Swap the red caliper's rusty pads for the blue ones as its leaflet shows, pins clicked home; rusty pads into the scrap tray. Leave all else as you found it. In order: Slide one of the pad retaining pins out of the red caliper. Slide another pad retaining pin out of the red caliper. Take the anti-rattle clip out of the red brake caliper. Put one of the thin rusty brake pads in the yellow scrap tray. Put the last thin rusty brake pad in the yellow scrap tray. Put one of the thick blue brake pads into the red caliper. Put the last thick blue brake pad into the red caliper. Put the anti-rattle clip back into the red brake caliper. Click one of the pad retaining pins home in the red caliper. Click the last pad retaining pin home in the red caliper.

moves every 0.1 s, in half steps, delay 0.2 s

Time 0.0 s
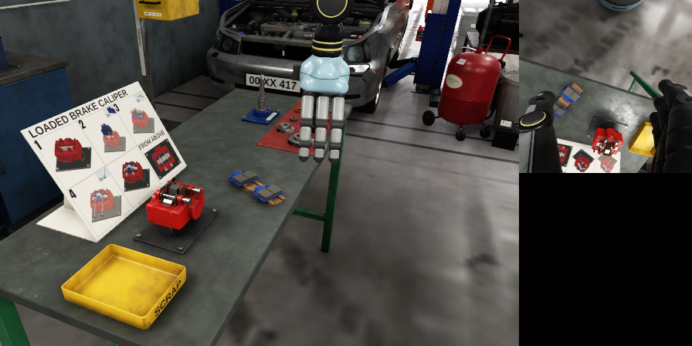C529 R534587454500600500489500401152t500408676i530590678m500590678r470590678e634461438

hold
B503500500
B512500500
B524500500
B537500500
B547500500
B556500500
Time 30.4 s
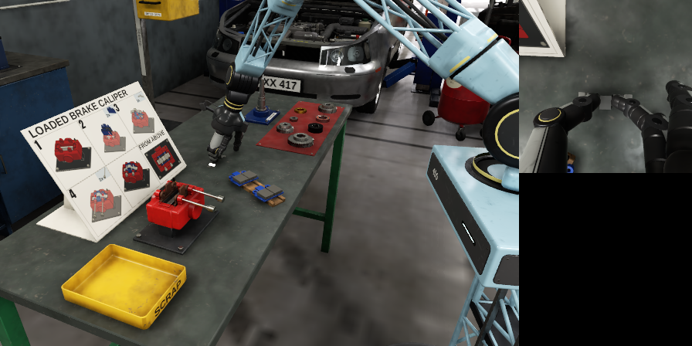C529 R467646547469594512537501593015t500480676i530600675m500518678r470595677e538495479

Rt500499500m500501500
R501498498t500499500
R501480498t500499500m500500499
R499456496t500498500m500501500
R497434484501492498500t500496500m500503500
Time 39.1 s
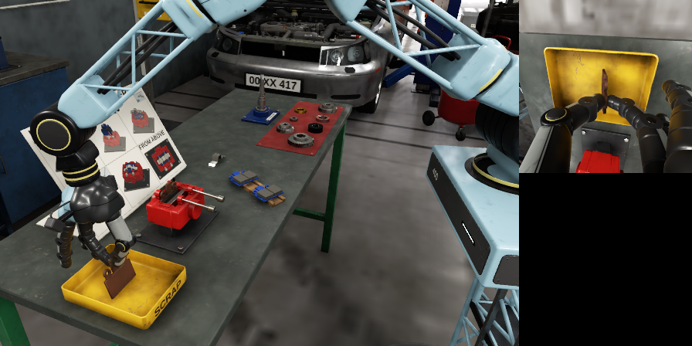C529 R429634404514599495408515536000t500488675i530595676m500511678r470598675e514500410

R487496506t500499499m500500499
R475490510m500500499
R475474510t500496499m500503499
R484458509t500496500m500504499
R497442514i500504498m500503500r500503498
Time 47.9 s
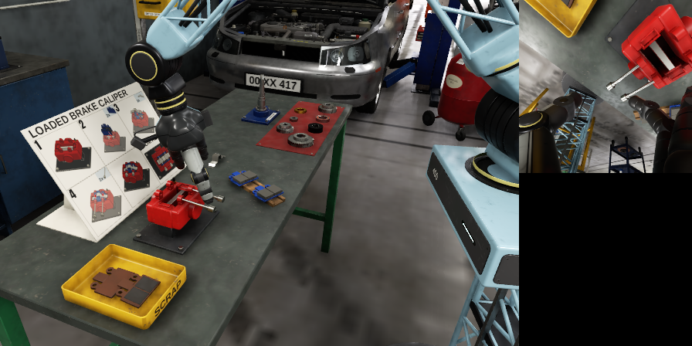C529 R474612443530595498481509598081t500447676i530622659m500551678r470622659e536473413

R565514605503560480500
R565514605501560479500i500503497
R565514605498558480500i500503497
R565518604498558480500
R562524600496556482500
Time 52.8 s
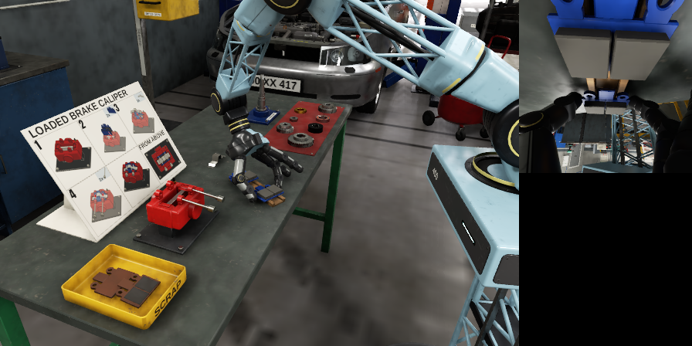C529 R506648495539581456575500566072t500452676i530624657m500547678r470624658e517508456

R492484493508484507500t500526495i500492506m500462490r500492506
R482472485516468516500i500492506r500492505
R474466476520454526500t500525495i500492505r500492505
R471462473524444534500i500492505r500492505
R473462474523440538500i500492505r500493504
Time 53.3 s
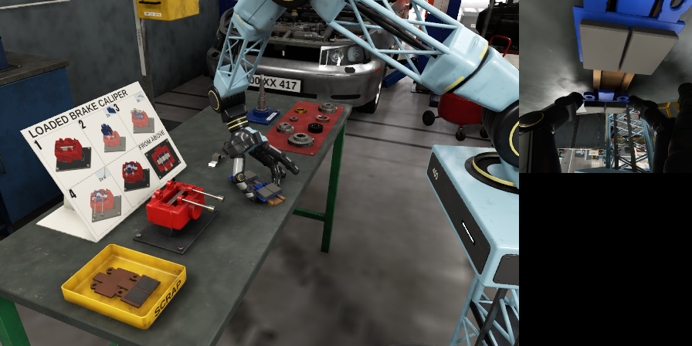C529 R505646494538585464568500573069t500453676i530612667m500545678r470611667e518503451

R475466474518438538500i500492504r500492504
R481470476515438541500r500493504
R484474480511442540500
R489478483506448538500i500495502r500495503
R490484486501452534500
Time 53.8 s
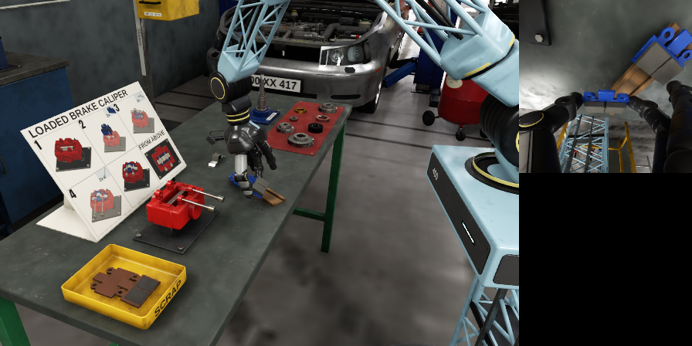C529 R497639489518598495523501597069t500453676i530600674m500545678r470599674e531480436

R493490489498458531500e565462557
R494492492495462528500e556474558
R496494492493464527500e551482565
R497494497491464525500e553486574
R499496497491466525500e552494580
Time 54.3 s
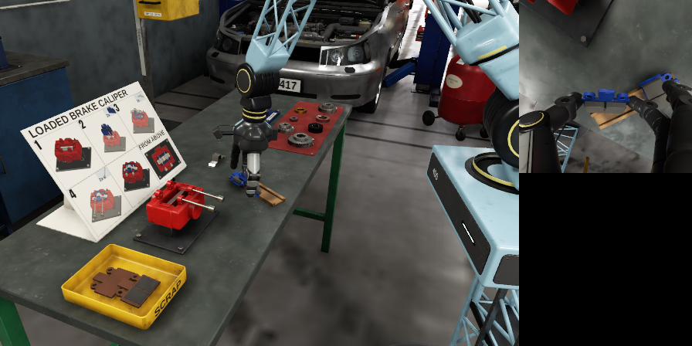C529 R494635485490600498482500598069t500453676i530595676m500545678r470595676e547468446

R496496499490468524500e549502583
R496498499488466523500e544508581
R496500501483464524500e535518580
R495502502481460525500e525526574
R492504506477456528500e515538579
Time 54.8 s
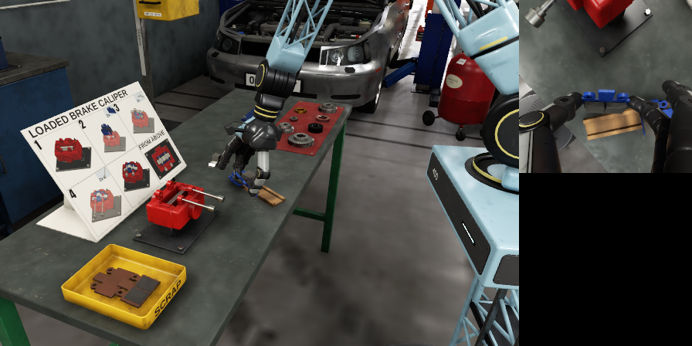C529 R493634484472595484450500587069t500453676i530595676m500545678r470595676e560468467

R487508508471448528500
R483514511465442528500
R480518514461440527500
R480520514460444522500
R478522514462446518500e458618577
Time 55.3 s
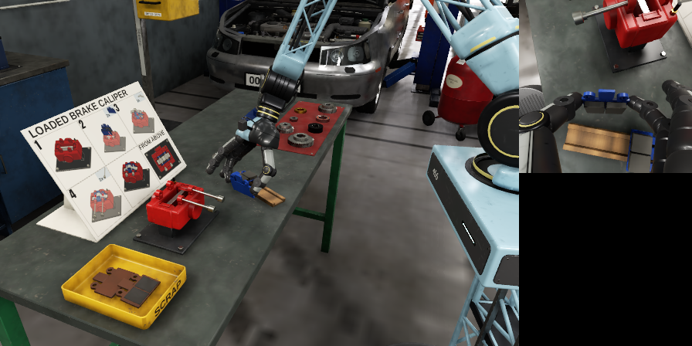C529 R490636484466582455421501561069t500453676i530595676m500545678r470595676e561478484

R478522514463450515500e449622561
R480522510464454511500
R482520509468458506500
R489514507478472503500
R493506502
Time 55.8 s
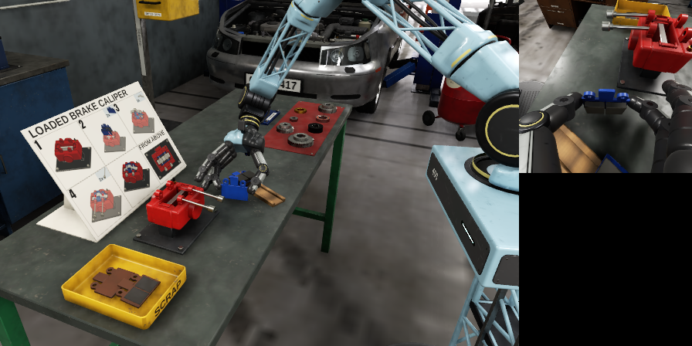C529 R485640487487556418401500515069t500453676i530595676m500545678r470595676e550512504

hold
hold
hold
R500500500
R502504501503502499500
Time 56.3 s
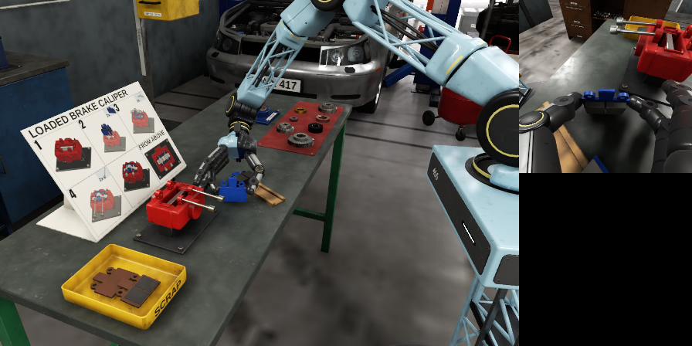C529 R484642487494550414400500507069t500453676i530595676m500545678r470595676e548517505

R502508501504502499500
R500510500
R500510500
R500510500
R500498500
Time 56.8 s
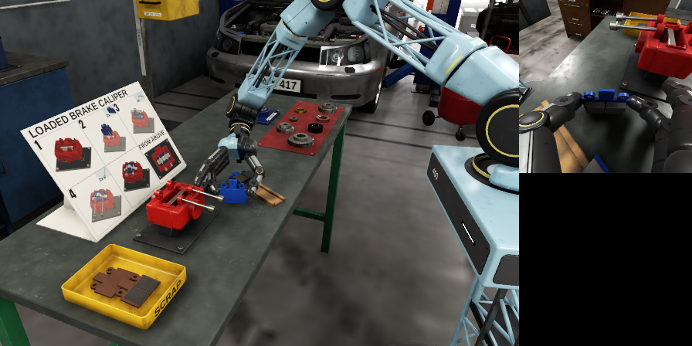C529 R484643487493552415400500508069t500453676i530595676m500545678r470595676e548517505

hold
hold
hold
hold
hold
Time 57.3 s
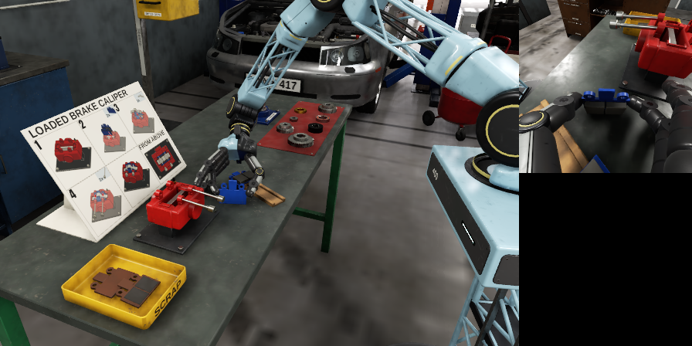C529 R484644487493552415400500508069t500453676i530595676m500545678r470595676e548517505

R500500500t500519497m500471494
Rt500506499m500490499
Rt500499500m500500501
R500498500501500498500m500501500
R501484498507500498500
R501466498515500499500t500499500m500500499
R499448496530500498500m500501500e524408462
R500444494542500496500t500498501m500501500e539390454
R499444491548500496500t500493500i500512494m500504500r500512494e537386443
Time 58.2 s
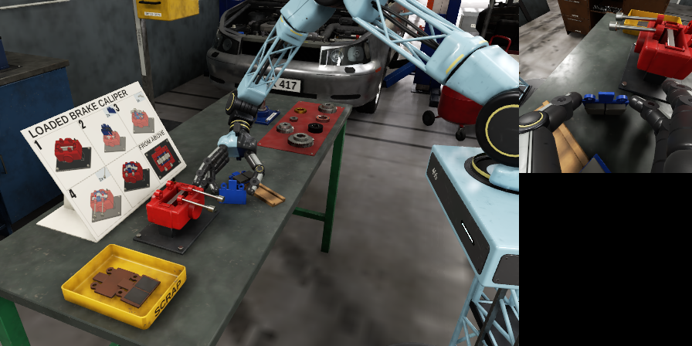C529 R484640487493558418400500508074t500451676i530595676m500548678r470595676e550507501

R500452494544500496500t500490500i500520489m500507500r500517491
R498466495532498499500t500491500i500520488m500507500r500520487
R499484497i500516489m500505500r500515489
Rt500497499i500511491r500513490
hold
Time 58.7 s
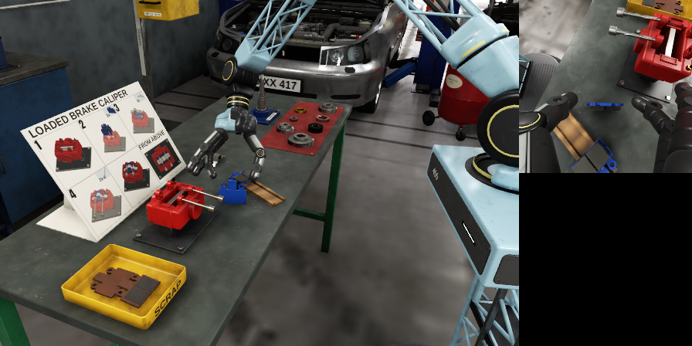C529 R484629486495581442400500508091t500440677i530615665m500555678r470613666e555487488

Rt500501499i500503497r500505496
Ri500503497
Rt500502500i500503497
R500500500505512498500t500504500i500505496m500496500
R503498499512530496500t500507500m500493500
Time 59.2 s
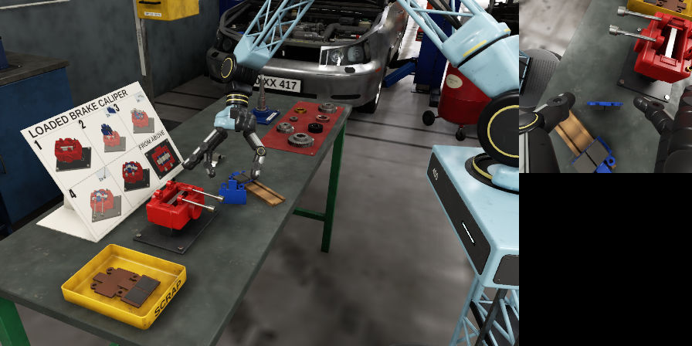C529 R484629486495581442400500508093t500440676i530620661m500556678r470624657e555487488

R504496495521550495500t500510500m500490500
R506496496525562494500t500510500m500489500
R504496495527568490500t500511500m500489500
R502496494525568488500t500511500m500489500
R501496496522566485500t500512500m500489500
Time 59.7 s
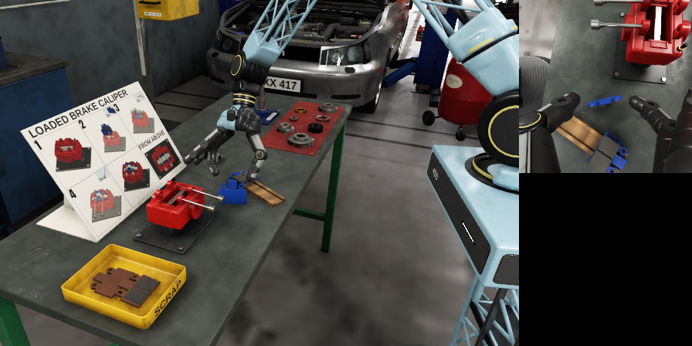C529 R484629486481589458409501542071t500450676i530623659m500545678r470624657e558475477

R501496496519560483500t500512500m500488500
R499496497517554483500t500512500m500488500
R497496497514550484500t500512500m500488500e475486427
R497498497512550483500t500512500m500494500e477492439
R499498497511550481500t500510500m500495500e475498445
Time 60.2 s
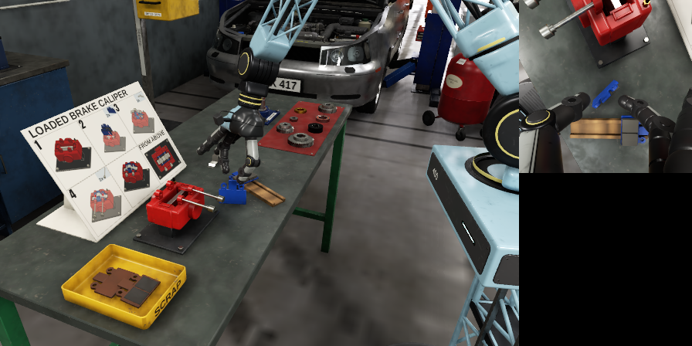C529 R484628486479596484444501583037t500467676i530623659m500527678r470624657e554467457

R496498499509550480500t500505500m500496500e469502444
R497498497507550479500t500501500m500498500
R498500499505550480500t500507498i500499500m500488496r500497502
R496500499503548480500t500501500i500502498m500499500r500500499
R496500499502538482500t500506498i500501499m500492497r500498502
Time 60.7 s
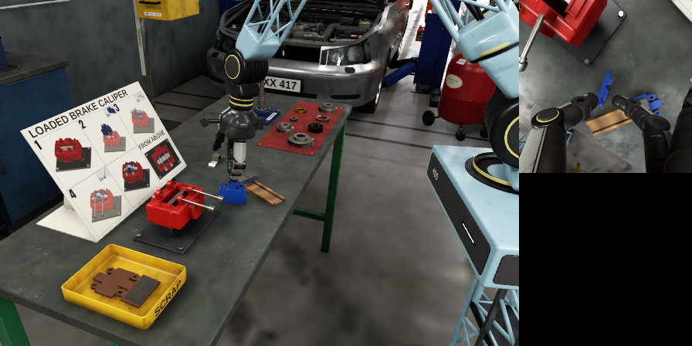C529 R484628486489599497481501598020t500477676i530623659m500520678r470624657e548467446

R498500499501520490500t500499501m500504502r500503498
R500500500501506496500i500505496
Rr500501499
Ri500503497
Rm500501500
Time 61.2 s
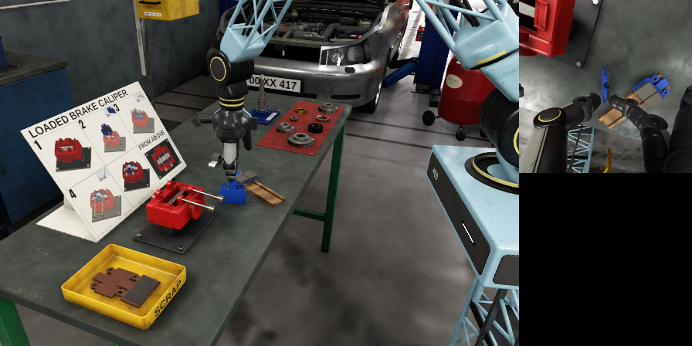C529 R484628486500600500507501600013t500480675i530621660m500516678r470625657e541471437

hold
R502506501
R500522500497498501500
R500534500
R498536499
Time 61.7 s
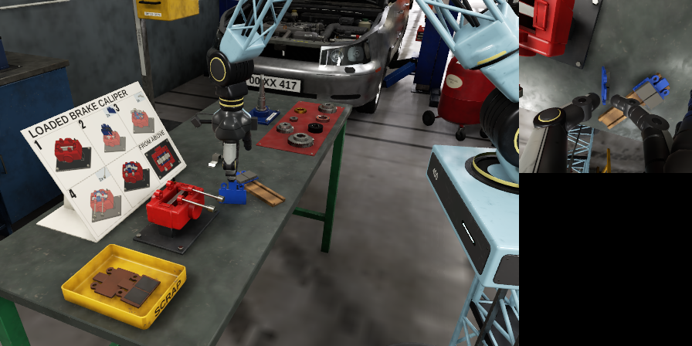C529 R484629486500600500507500600016t500479676i530624657m500518678r470625657e541471437

R500528500
R501514498
hold
R500498500
hold
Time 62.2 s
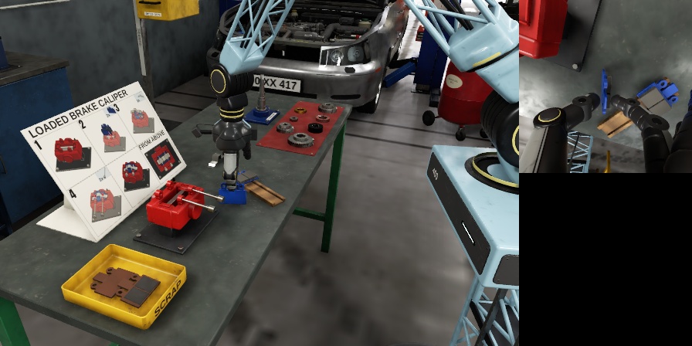C529 R484635486499600499506501600016t500479676i530624657m500518678r470625657e537475440

Rt500502500m500498500
Rt500505500m500495500
Rt500505500m500495500
Rt500505500m500495500
Rt500505500m500495500
Rt500505500m500495500
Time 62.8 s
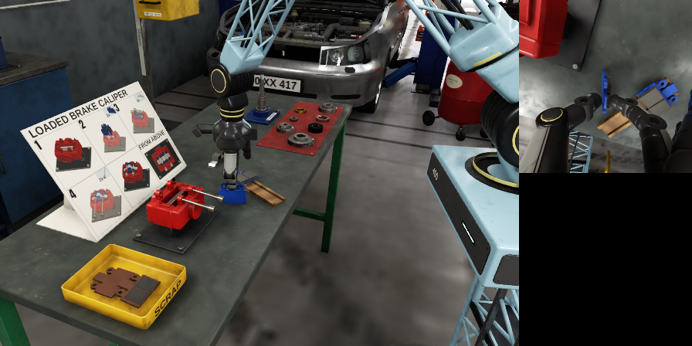C529 R484635486499600499506501600009t500483676i530624657m500515678r470625657e538475440

R500498500t500501500m500494500
R500486500t500507497i500498502m500488495r500497502
R500468500t500515492i500493506m500476487r500493506
R497442497500498500500t500523488i500493506m500467480r500493506
R494420494498492499500i500492506m500469481r500492506
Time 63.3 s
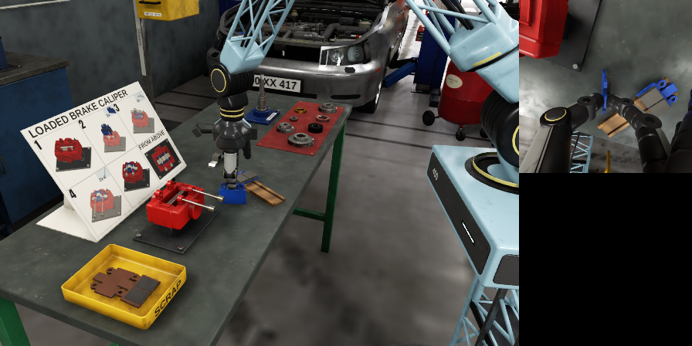C529 R484635486499600499506501600001t500486676i530624657m500510679r470624658e538474440

R484408484501480498500t500522489i500492506m500467481r500492506
R474408472502468494500i500492506r500492506
R457418453505450493500i500492505r500492505
R444430442507436492500i500492505r500492505
R438446434509426493500i500492505r500492505
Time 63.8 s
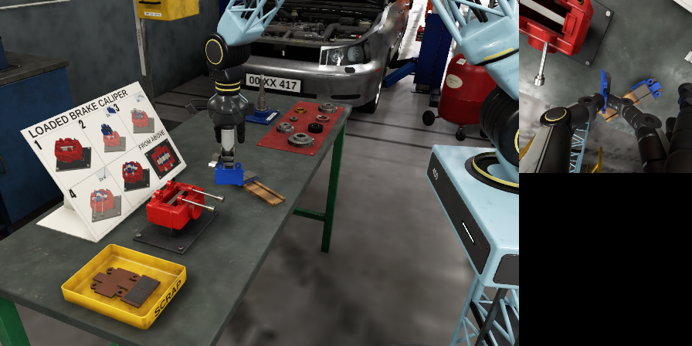C529 R480614482501600500490501600000t500488675i530611668m500509678r470611668e548464432

R435460431511422493500i500492505r500492505
R436472429512420496500
R437476431511422498500
R442478435511428500500
R450486444509438499500
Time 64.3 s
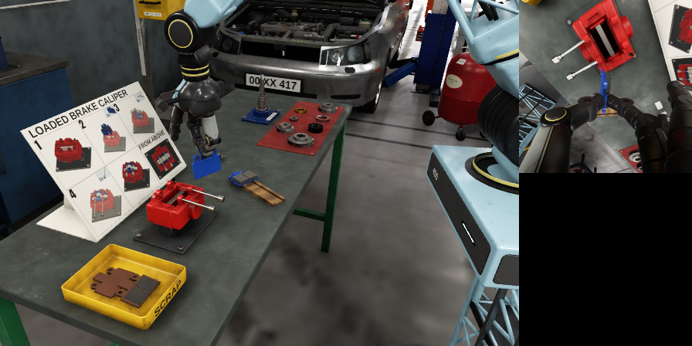C529 R466603467503600509436495577000t500488675i530600674m500509678r470600675e548463425

R463506460506454500500
R478528473504470501500
R491538488
R498536495
R500524500500500500500
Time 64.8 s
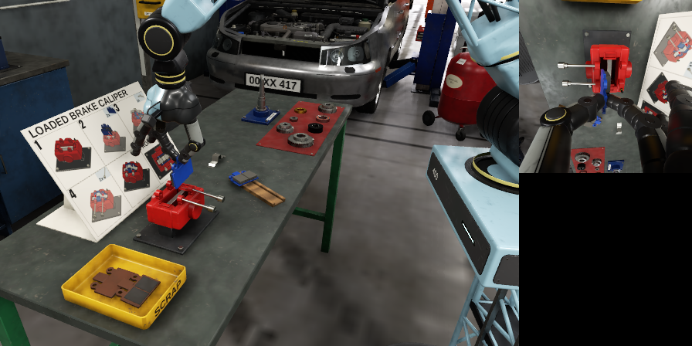C529 R455604454497599517407491537000t500488675i530599675m500509678r470599675e545465420

hold
hold
hold
hold
R500498500499500502500
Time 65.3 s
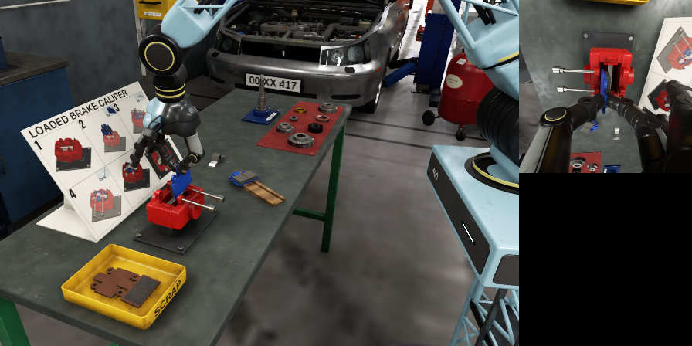C529 R455608454497599517407491536000t500488675i530599675m500509678r470599675e544467420

R501502498501498504500
R503506499500498506500
R503510499501498504500
R502510501
R500510500
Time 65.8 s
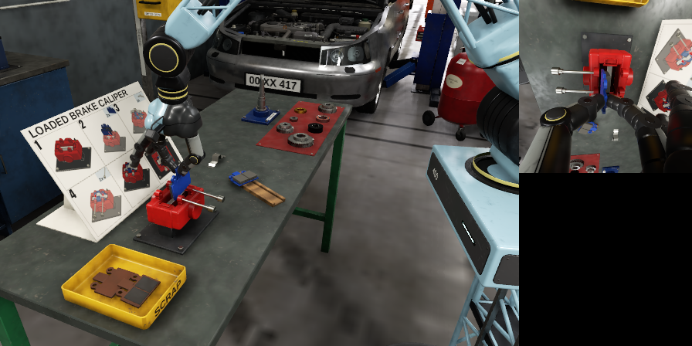C529 R455609454494598517407488536000t500488675i530599675m500509678r470599675e544466420

R500510500
R503506497
R508502496
R505500493
R501500492
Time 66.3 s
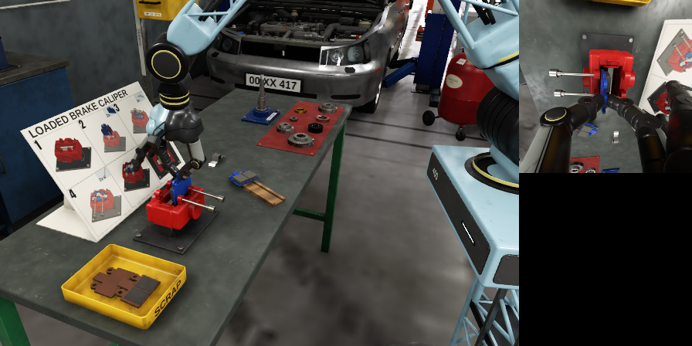C529 R455612454494598517407488535000t500488675i530599675m500509678r470599675e543467420

R497502490
R498502493
R499504496498500499500
R502506501496500501500
R502508505493500502500
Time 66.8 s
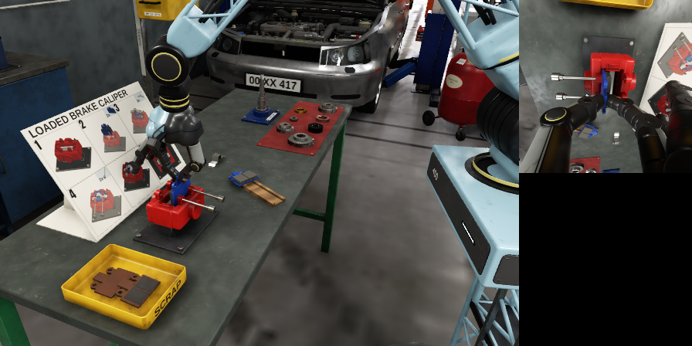C529 R455612452494598517407488535000t500488675i530599675m500509678r470599675e543467420

R502508507492500504500
R504508508490500503500
R504510508490500505500
R503510510490500505500
R502510507490500505500
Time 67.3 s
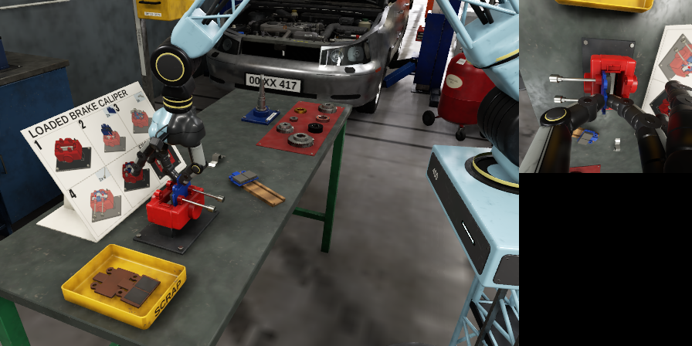C529 R455615453492599511407488536000t500488675i530599675m500509678r470599675e543467424

R502508507490500503500
R502508505493500502500
R501510504
R499510502
R500510500
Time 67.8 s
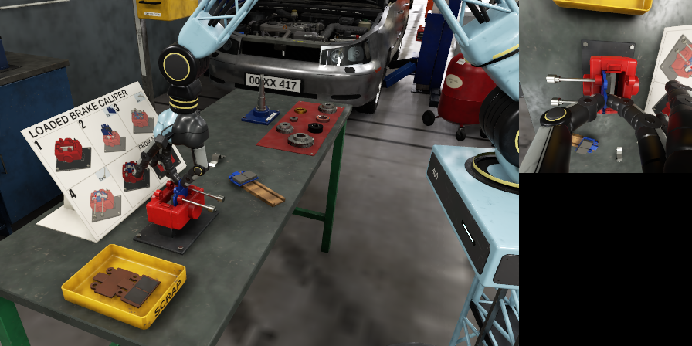C529 R456617455489599504408488537000t500488675i530599675m500509678r470599675e544468431

R500510500i500500499m500467480
R501512498
R500512500i500499500
R500510500i500496502
R500508500
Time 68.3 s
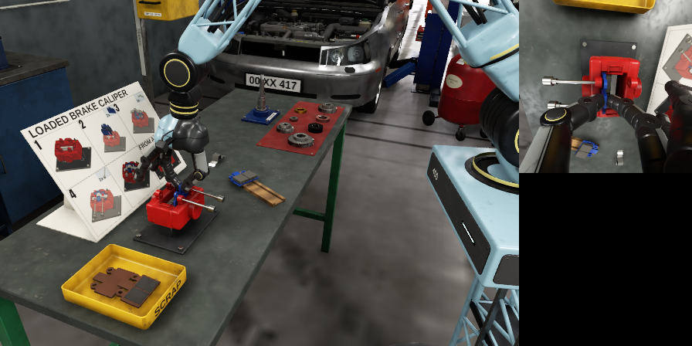C529 R456621455489599504408488537000t500488675i530598675m500509678r470599675e542469432

R500508500
R500506500
R502504501
hold
R500504500
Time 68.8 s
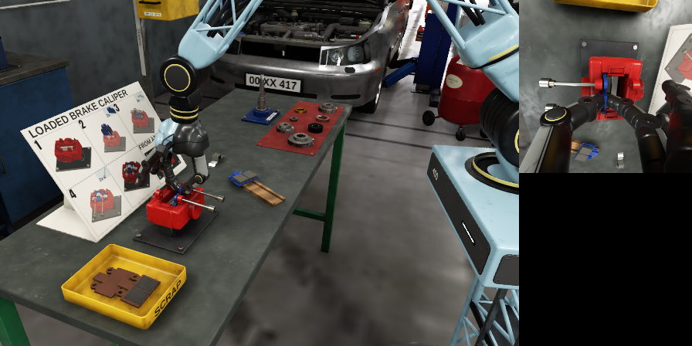C529 R456623455489599504408488537000t500488675i530595677m500509678r470599675e541470432

R500504500
hold
R500498500
hold
hold
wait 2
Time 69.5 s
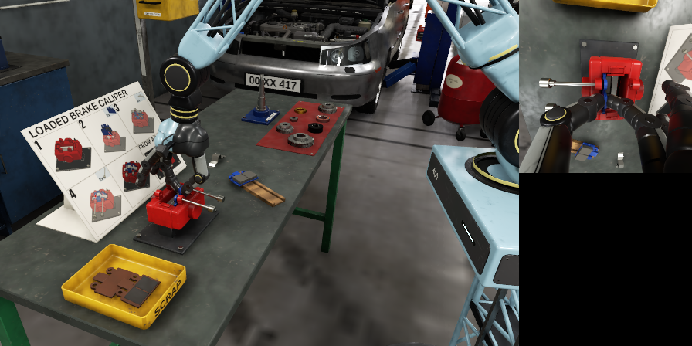C529 R456623455489599504408488537000t500488675i530595677m500509678r470599675e541470432

R500504500t500511495m500482491
Rt500499500m500499500
R502506501m500501500
R502502501t500499500
R502482501
R502460501500502500500t500499500m500500499
R507452511503512499500t500495500i500502499m500504499r500502499
R513462524506526496500t500491500i500516491m500509500r500513492
